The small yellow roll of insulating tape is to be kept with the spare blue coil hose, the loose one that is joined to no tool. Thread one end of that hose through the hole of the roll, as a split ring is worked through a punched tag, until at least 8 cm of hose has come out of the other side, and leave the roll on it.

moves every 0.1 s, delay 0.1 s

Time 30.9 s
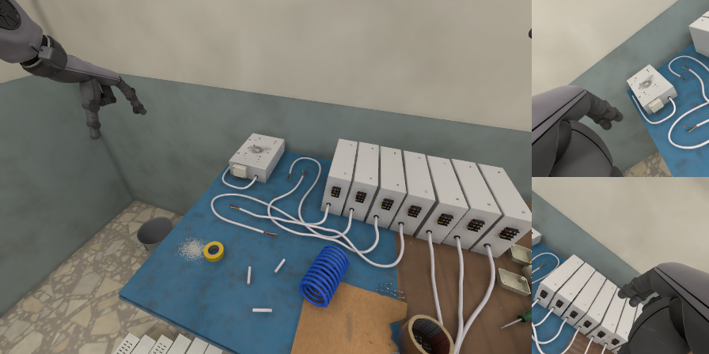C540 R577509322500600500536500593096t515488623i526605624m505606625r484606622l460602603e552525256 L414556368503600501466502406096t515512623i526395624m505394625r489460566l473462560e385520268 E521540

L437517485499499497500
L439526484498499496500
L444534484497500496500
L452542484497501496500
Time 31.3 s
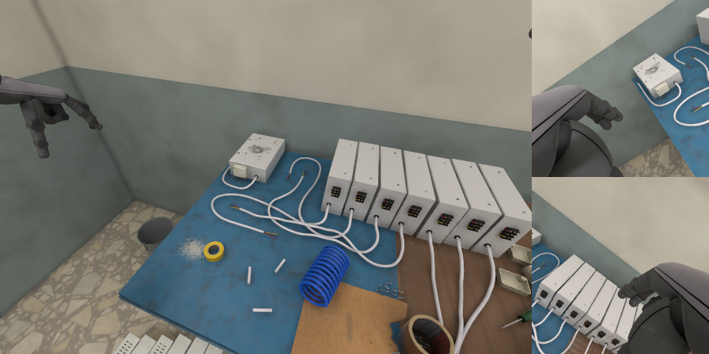C540 R577509322500600500536500593096t515488623i526605624m505606625r484606622l460602603e552525256 L389566362509600500467503405096t515512623i526395624m505394625r489460566l473462560e368537263 E521540

L460549486496502495500
L470556488496503494500
L482557492496504495500
L494559495495505495500
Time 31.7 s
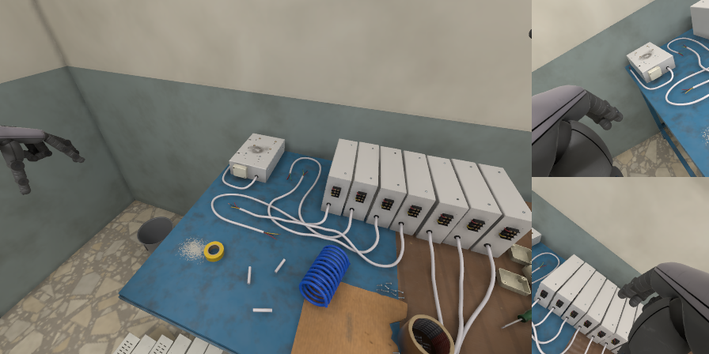C540 R577509322500600500536500593096t515488623i526605624m505606625r484606622l460602603e552525256 L376590356518598494463501407096t515512623i526395624m505394625r489460566l473462560e359563262 E521540

L505556498495506495500e504554512
L513552501495507495500e508552514
L520547502496508495500
L524540504496508496500
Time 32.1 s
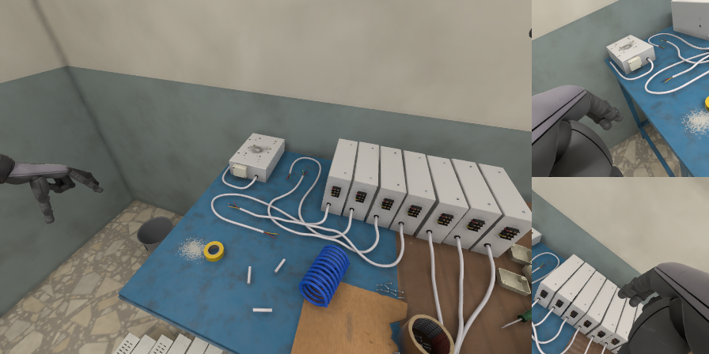C540 R577509322500600500536500593096t515488623i526605624m505606625r484606622l460602603e552526256 L381609356524596486455498411096t515512623i526395624m505394625r489460566l473462560e361585267 E521540

L525534504497507497500
L525526505498507497500
L522520504498506498500
L518514504498504498500
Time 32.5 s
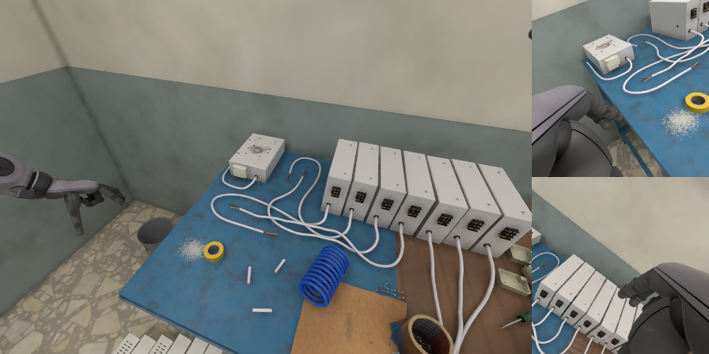C540 R577509322500600500536500593096t515488623i526605624m505606625r484606622l460602603e552526256 L391621358526594480446497416096t515512623i526395624m505394625r489460566l473462560e368597273 E521540

L512508502499502499500
L505504500
L501501500500501500500
hold
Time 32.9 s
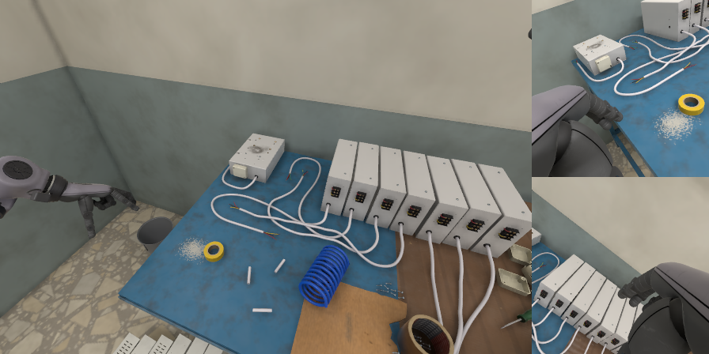C540 R577509322500600500536500593096t515488623i526605624m505606625r484606622l460602603e552526256 L395623358527594479444497417096t515512623i526395624m505394625r489460566l473462560e370600275 E521540

hold
R500501501500499500500 L501500500
R499510507500496501500 L504502500500500499500
R498521515500492502500 L509505500499501499500
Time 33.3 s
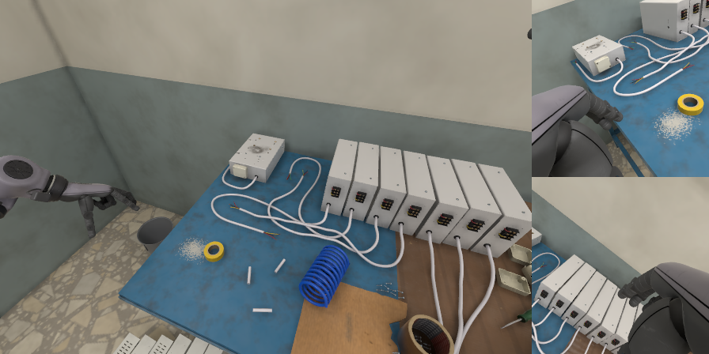C540 R576511324499600500532500595096t515488623i526605624m505606625r484606622l460602603e552527257 L396624359527594478444497417096t515512623i526395624m505394625r489460566l473462560e370600275 E521540

R496534522500487502500 L515508501498503498500
R494542526501484503500 L520509501498504497500
R491549526501482504500 L524511501498504497500
R490550522501482504500 L526512501498505497500
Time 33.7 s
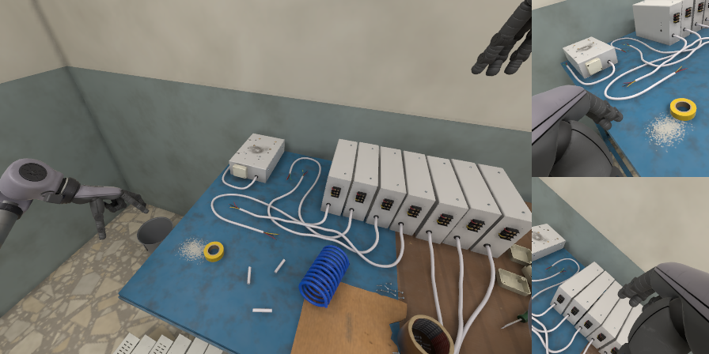C540 R574526333496600500513500599096t515488623i526605624m505606625r484606622l460602603e555542264 L403627359529592475440497420096t515512623i526395624m505394625r489460566l473462560e374604278 E521540

R488551519502482504500 L527512502499505498500
R487551516502481504500 L528511502499506498500
R486551512502481504500 L527510501499506498500
R485552508502482505500 L528510501499506499500
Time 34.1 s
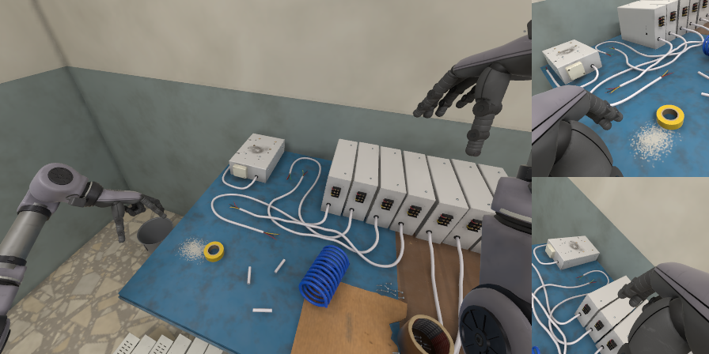C540 R568547339491600501486498599096t515488623i526605624m505606625r484606622l460602603e557562269 L414632359530591470433497425096t515512623i526395624m505394625r489460566l473462560e381610282 E521540

R484553505503482505500 L528510501499506499500
R484553502503482505500 L528510501499506499500
R484553499503482505500 L528510502500506499500
R484552496503483505500 L528509502500506500500
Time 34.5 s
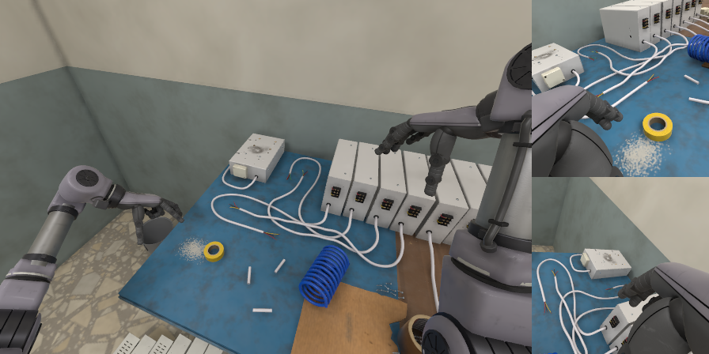C540 R561569340484599502462492592096t515488623i526605624m505606625r484606622l460602603e557583270 L426636360528590467427498431096t515512623i526395624m505394625r489460566l473462560e389614286 E521540

R484554494504484505500 L529509501500507500500
R484552492504485506500 L529509501500507500500
R484553490504485506500 L529509502501507500500
R485552488504485506500 L529509502501506500500
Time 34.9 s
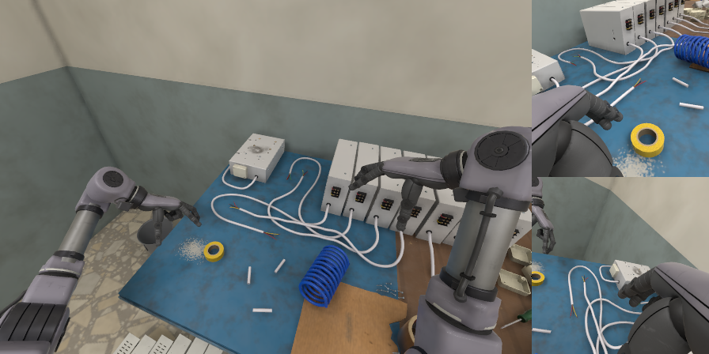C540 R554591337476597503443483580096t515488623i526605624m505606625r484606622l460602603e556604265 L438640360525590464421498439096t515512623i526395624m505394625r489460566l473462560e398618290 E521540

R486552487505486507500 L528509501501506499500
R486551486505487507500 L527510501500506499500
R486552484505488507500 L527512501500506499500
R486550483505490507500 L525514501501506499500
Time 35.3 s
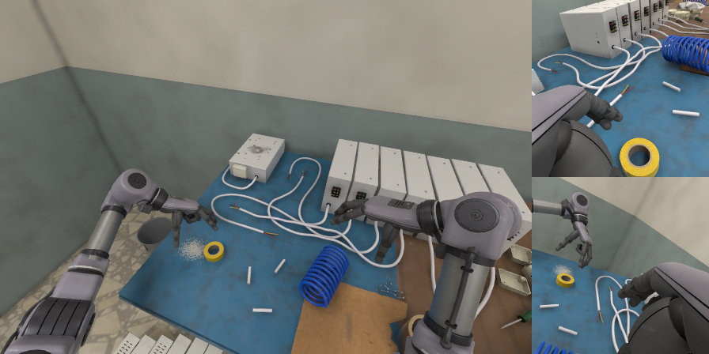C540 R548613331466594505431471566096t515488623i526605624m505606625r484606622l460602603e555622256 L449644361522590463416499446096t515512623i526395624m505394625r489460566l473462560e407620293 E521540

R486551484504492508500 L520517500501505499500
R486550486504493507500 L515518500
R488542493503495505500 L510516500500502500500
R490533498 L507513500
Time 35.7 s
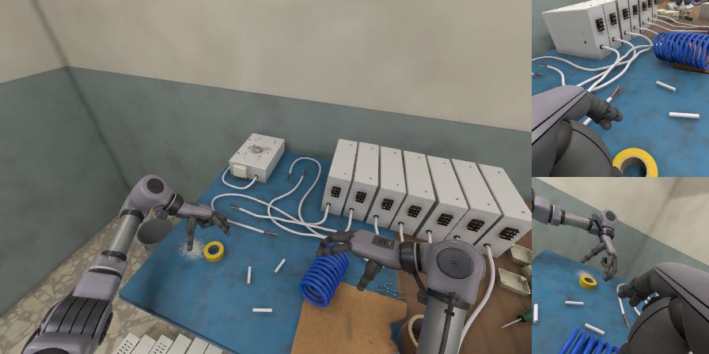C540 R542633326457590507428461557096t515488623i526605624m505606625r484606622l460602603e552635246 L456651361521590462413500451096t515512623i526395624m505394625r489460566l473462560e412622293 E521540

R494518501500499501500
R497507501 L501502500
hold
L500500500
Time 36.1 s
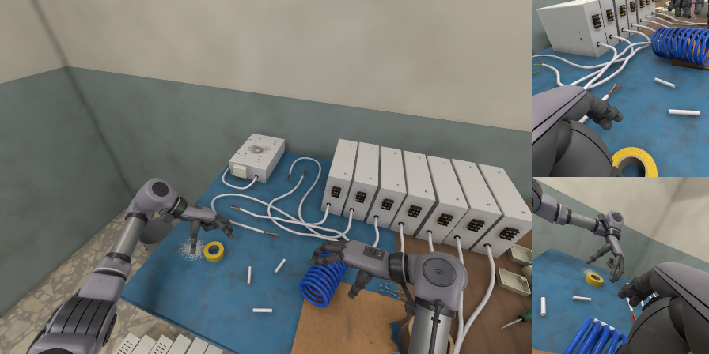C540 R540637326456590506427460556096t515488623i526605624m505606625r484606622l460602603e551636245 L457653361521590462413500451096t515512623i526395624m505394625r489460566l473462560e413623293 E521540

R500501500 L499501500t500498501i500501501m500502500
R496508501 L499506499t500495501i500505501m500505500
R492517502 L499511498t500496501
R489527504 L499514497t500496501i500503500m500505500
R488531506 L499514497t500497500i500499499m500504500
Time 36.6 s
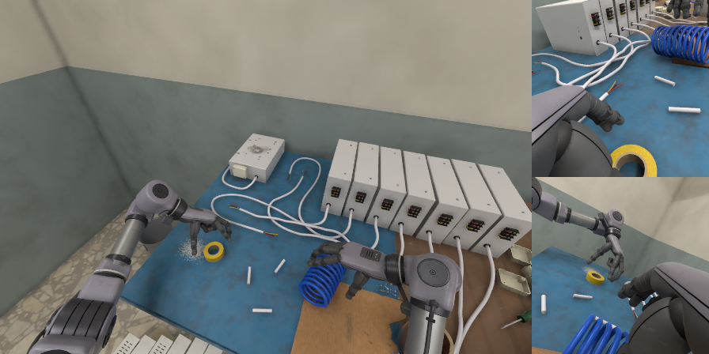C540 R538642327456590506427461556096t515488623i526605624m505606625r484606622l460602603e548638244 L456656360521590462413500451092t515508624i525403627m505398625r489460566l473462560e413624292 E521540

R490527507 L500512498t500497500
R494519505 L500509499
R496512504 L500505500i500496498
R496510503 Li500496498
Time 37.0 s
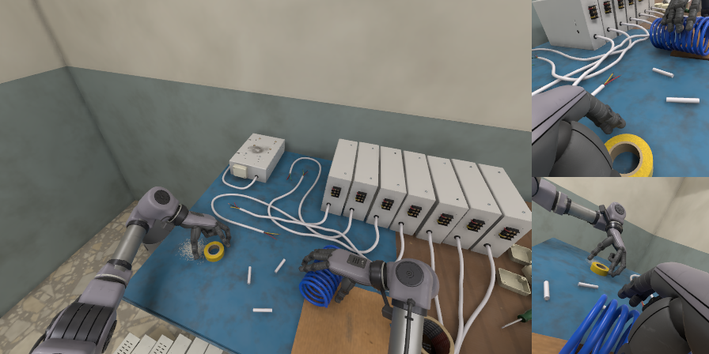C540 R534652329456590506427461556096t515488623i526605624m505606625r484606622l460602603e545638243 L456660360521590462413500451086t515505624i525405627m505402625r489460566l473462560e413625291 E521540

Lt500496501i501493498m500502500
Lt499500500i500497498m500500501
Lt500501500i500497498m500499500
Li500499499m500499500
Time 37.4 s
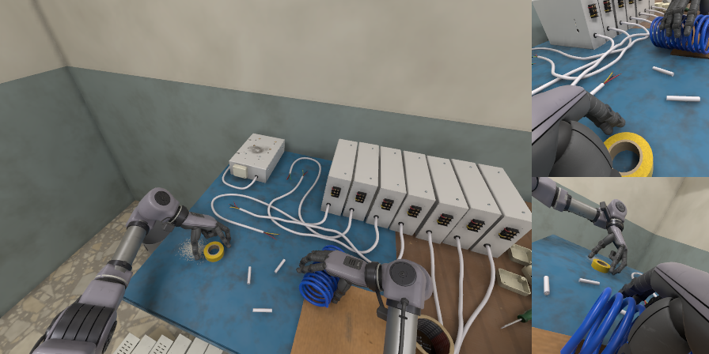C540 R534654330456590506427461556096t515488623i526605624m505606625r484606622l460602603e545638243 L456660360521590462413500451085t515503625i525404627m505402626r489460566l473462560e413625291 E521540

R500500500 Li500497498
Li500496498
Rt500503501i500497501m500497500r500497500l500498501 Lt500497500i501493498m500503500
Rt500506501i499494501m500493500r501494500l501495502 Lt500493500i500496498m500506500
Rt500509501i499491501m500490500r501491500l501493503 Lt500490500i500500498m500509500
Rt500511501i499490500m500489500r501490500l501494503 Lt500489500i500503498m500510500
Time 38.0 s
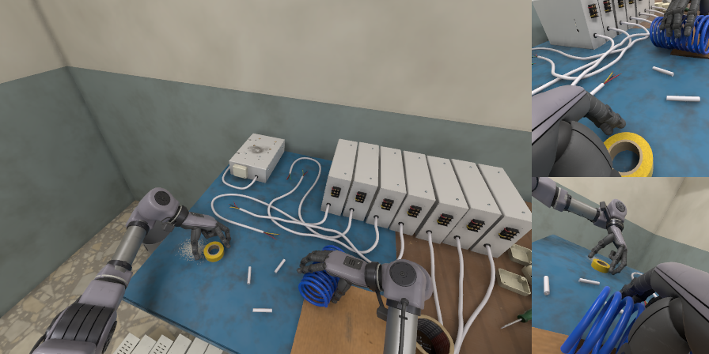C540 R534654330456590506427461556094t515492624i525600626m505602625r484602622l461598605e545638243 L456660360521590462413500451080t515500625i525405627m505406625r489460566l473462560e413625291 E521540

Rt500511500i499490500m500489500r501489500l501495503 Lt500489500m500511500
Rt500503500i500499500m500499500r501494500l501495502 Lt500489500i500504499m500511500
Rt500510501i500497501m500497500r500495500l501494502 Lt500491500i499507500m500505500
Rt500518501i499493501m500495500r500496500l501495502 Lt500502500i499510500m500500499
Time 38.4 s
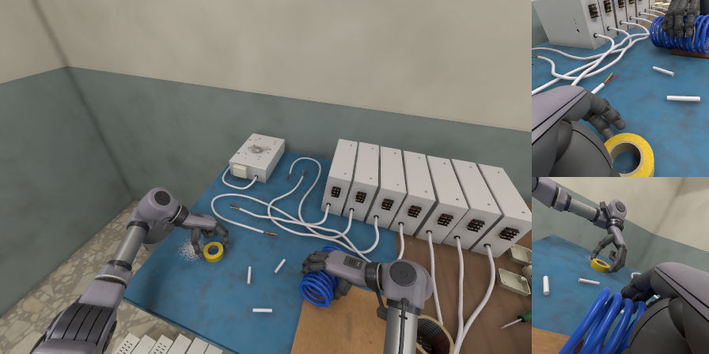C540 R534654330456590506427460556081t515498624i525594626m505594625r485591622l462592608e545638243 L456660360521590462413500451060t515489625i524409625m505417626r489460566l473462560e413625291 E521540

Rt501520501i499490501m500493500 Li499511500
Lt500500499i500499500m500502500
Lt500491499i500498500m500504500r500500499l500500499
R500502499500500500500 Lt501483499i500501500m500507500r500500497l500500497
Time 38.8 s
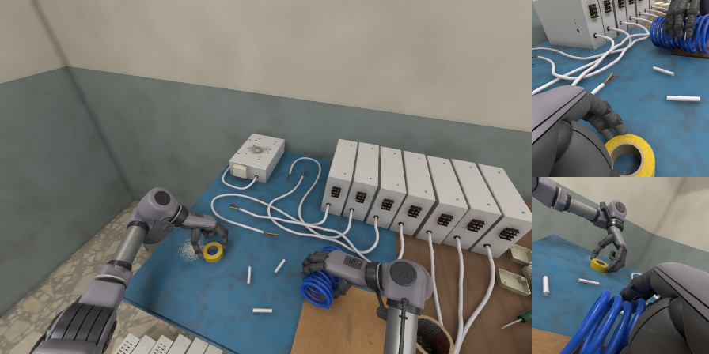C540 R534653330456590506427460556072t515505625i524590626m505595625r485589622l463590609e545638243 L456660360521590462413500451058t515490624i524416626m505417625r489460566l473462560e413625291 E521540

Lt501484499i500506500m500508499
Lt501484498i499508499m500511498r500500497
Lt500485498m500512497r500500497l500500498
Lm500512498l500500498
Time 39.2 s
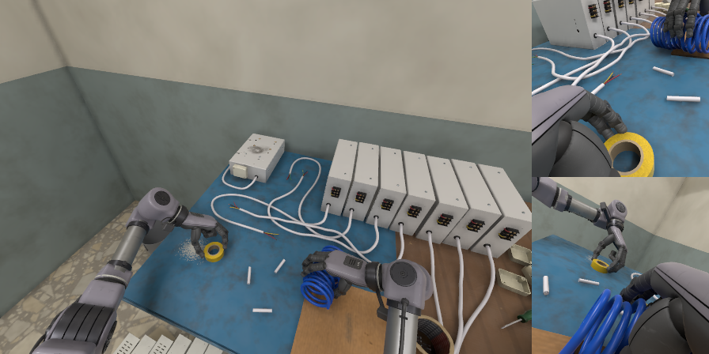C540 R534653330456590507427460556072t515505625i524590626m505595625r485589622l463590609e545638243 L456660360521590462413500451054t515486624i524417625m505417625r489460562l473462556e413625291 E521540

Lr500500497l500500498
Lt501484498r500499497l500500498
hold
Lr500499498l500499498
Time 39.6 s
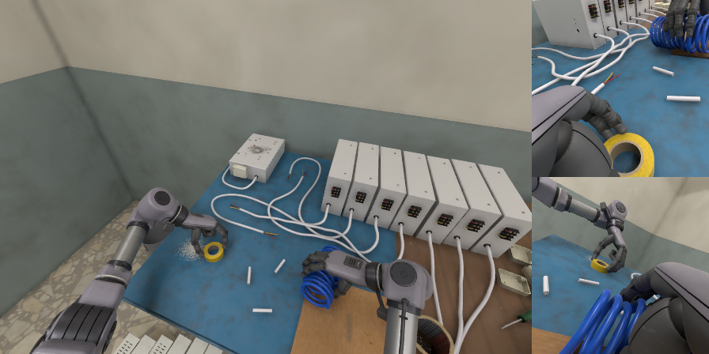C540 R534653330456590507427460556072t515505625i524590626m505595625r485589622l463590609e545638243 L456660360521590462413500451054t515487624i524417625m505418625r488459558l473462553e413625291 E521540

hold
Lr500499498l500499498
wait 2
R500498499 L500495499r500499499l500499499
R500490499 L500485499
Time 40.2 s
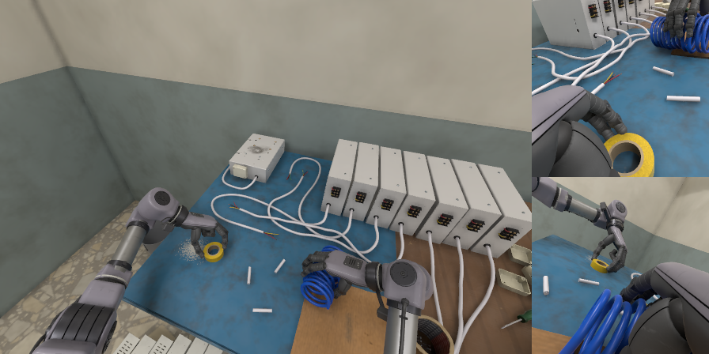C540 R534653330456590507427460556072t515505625i524590626m505595625r485589622l463589609e545638243 L456660359521590462413500451054t515487624i524417625m505418625r488458556l472461551e413625291 E521540

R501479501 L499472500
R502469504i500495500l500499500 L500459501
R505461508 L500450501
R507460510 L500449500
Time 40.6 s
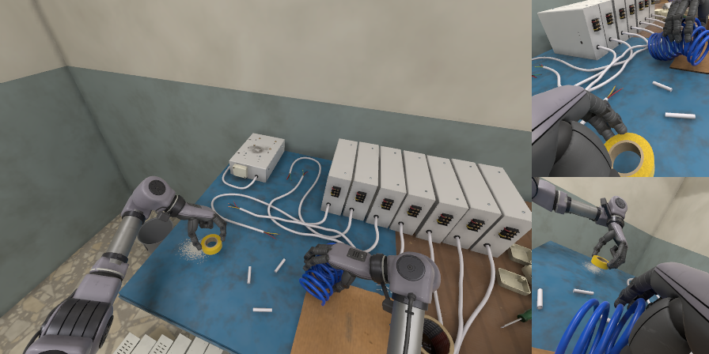C540 R535640332456590506427460556071t515505625i524588626m505595625r485589622l463587609e546635247 L456642359521590462413500451054t515487624i524417625m505418625r488457555l472460551e411622293 E521540

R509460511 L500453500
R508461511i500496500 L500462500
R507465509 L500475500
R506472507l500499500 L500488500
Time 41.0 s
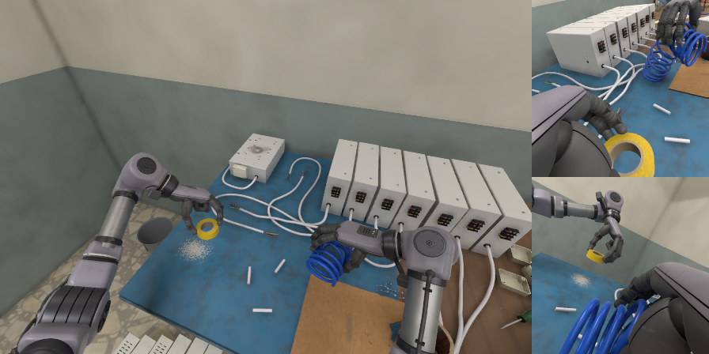C540 R538624336456590506427460556071t515505625i524588626m505595625r485589622l463588609e551626254 L456628359521590462413500451035t516474623i523422625m505427624r488457555l472460551e411616297 E521540

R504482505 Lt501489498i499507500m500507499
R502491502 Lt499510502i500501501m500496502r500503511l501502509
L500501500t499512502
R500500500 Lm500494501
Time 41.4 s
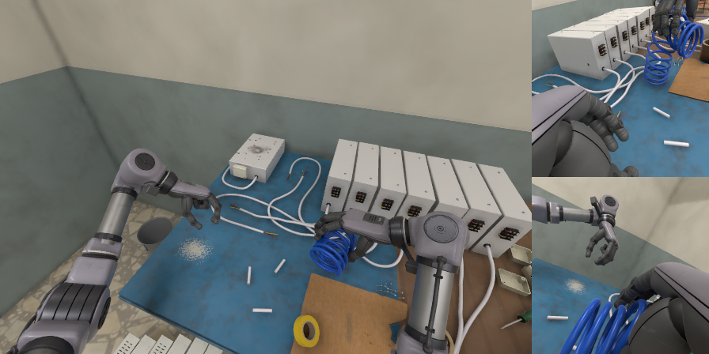C540 R539621336456590506427460556071t515505625i524588626m505595625r485589622l464587609e552623256 L456628359521590462413500451040t515480624i523424626m505425626r489460565l473462559e411616297 E521540

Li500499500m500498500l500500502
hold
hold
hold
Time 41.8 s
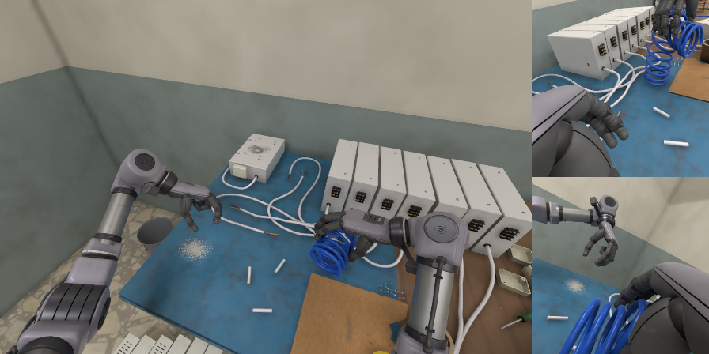C540 R539621337456590506427460556071t515505625i524588626m505595625r485589622l464587609e552623256 L456628359521590462413500451044t515482624i523424626m505424625r489460566l473462560e411616297 E521540

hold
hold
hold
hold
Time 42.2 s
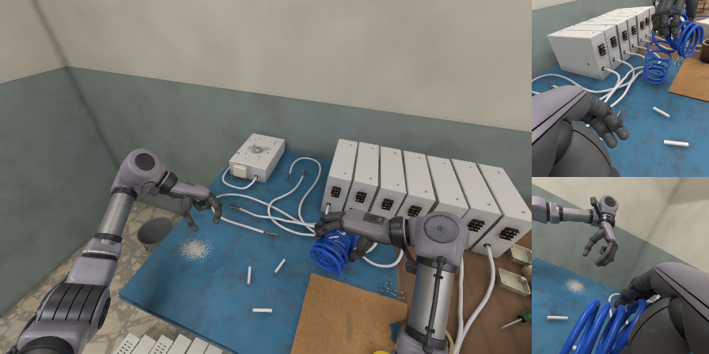C540 R539621337456590506427460556071t515505625i524588626m505595625r485589622l464587609e552623256 L456628359521590462413500451044t515482624i523424626m505424625r489460566l473462560e411616297 E521540

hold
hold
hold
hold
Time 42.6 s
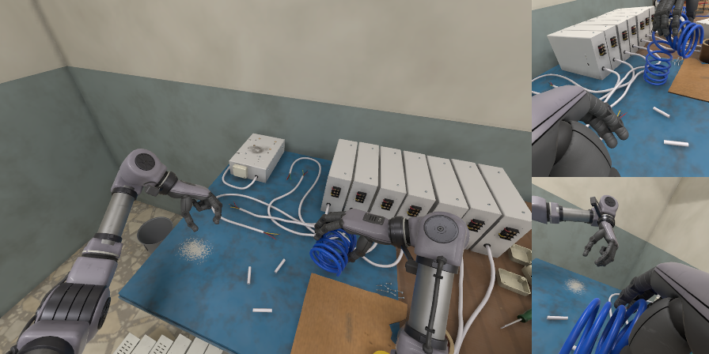C540 R539621337456590506427460556071t515505625i524588626m505595625r485589622l464587609e552623256 L456628359521590462413500451044t515482624i523424626m505424625r489460566l473462560e411616297 E521540

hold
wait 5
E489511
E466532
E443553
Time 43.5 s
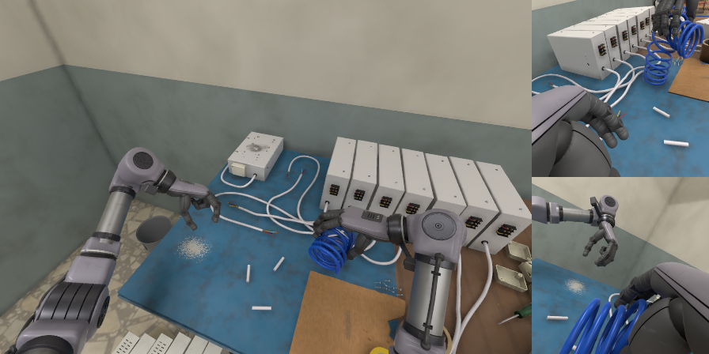C542 R535621339456590505425460553071t515505625i524588626m505595625r485589622l464587609e551623258 L451627358522590463415500448044t515482624i523424626m505424625r489460566l473462560e409615294 E519542

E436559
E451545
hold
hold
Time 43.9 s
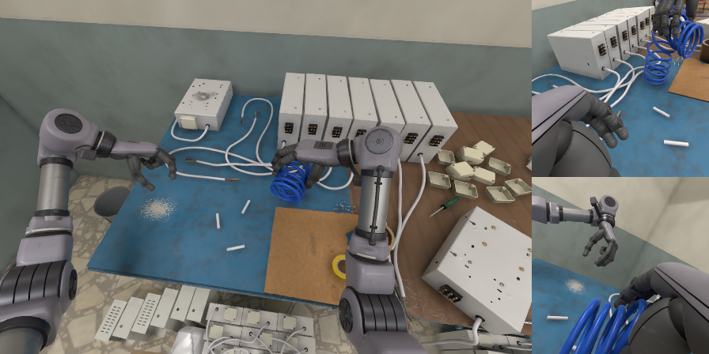C554 R512618346456590495415460536071t515505625i524588626m505595625r485589622l464587609e545620271 L425624347530590469428500431044t515482624i523424626m505424625r489460566l473462560e398612276 E507554

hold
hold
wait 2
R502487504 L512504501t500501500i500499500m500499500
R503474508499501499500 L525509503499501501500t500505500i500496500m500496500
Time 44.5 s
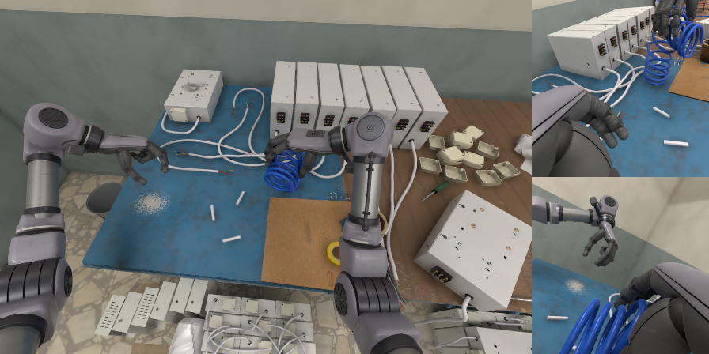C555 R510616347456590494415460535071t515505625i524588626m505595625r485589622l464587609e545619273 L425624347530590469429500430044t515483624i523424626m505424625r489460566l473462560e398613275 E506554

R507467515496504497500 L540513504498502501500t500508500i501492500m500492500
R509470520493508494500 L547514504498503501500t500510500i501490500m500490500
R509481521490511492500 L550514502499502501500t500511500i501489500m500489500
R508491520489512491500 L551513501499502502500t500511500i501489500m500489500
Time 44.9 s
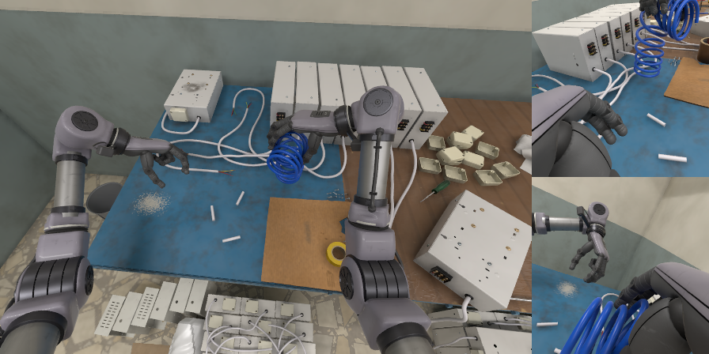C555 R513605353461591491416468544070t515506625i524588626m505594625r486588622l464587609e546606280 L441629348528590466427497432061t515491624i524415626m505415625r489460566l473462560e409618277 E506554

R509496518489513491500t500512499i500495500m500494500r500498500l500499500 L552511499t500511500i501490500m500490500
R511496517490513490500t500512499i500494500m500494500r500498500 L552509499500501501500m500493500
R511495515490514490500i500493500r500497500l500498500 L552508497500501500500
R511495512491514490500t500512499i499492500m500493499r500496500l501497500 L551506496500501500500
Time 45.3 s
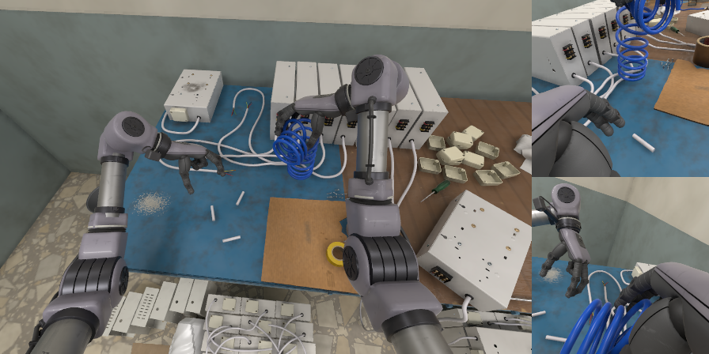C555 R517603360470594482422488562063t515511625i524588626m505591626r486586622l464586609e545595284 L462634348525590465426495433085t515503624i525403626m505403625r489460566l473462560e423623279 E506554

R512494511491514489500t500508499i500494500 L553504494
R513493510491513489500t500505499i500496499r500497500l500498500 L552502493
R513491509492514488500t500503500i500496500r500497500l500498500 L553500492501501499500
R513490507493514488500t501503500i500497500m500496500 L552498491
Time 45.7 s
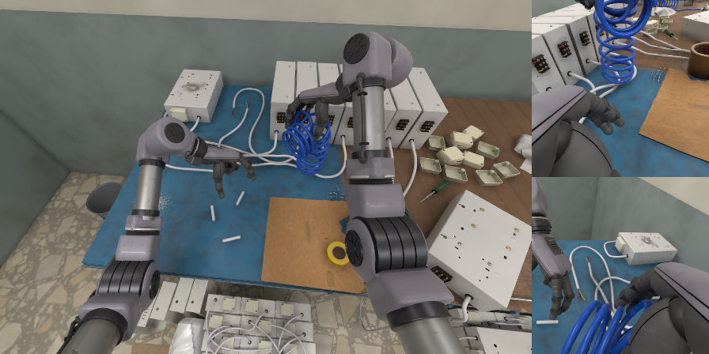C555 R524600365482594473438510578064t514508624i524587625m505588625r486583622l465582609e543584286 L487635345525590465425495434086t515504624i525403626m505403625r489460566l473462560e438626278 E506554

R513489505493514488500t501503500i500497500 L551496490501500499500
R515488503493514488500t501504500i500497500m500497500 L551494489501499499500
R516487502494514487500t500504500m500498500 L550492488501498498500
R515487501495513487500t500504500i500497500 L547491487501499498500
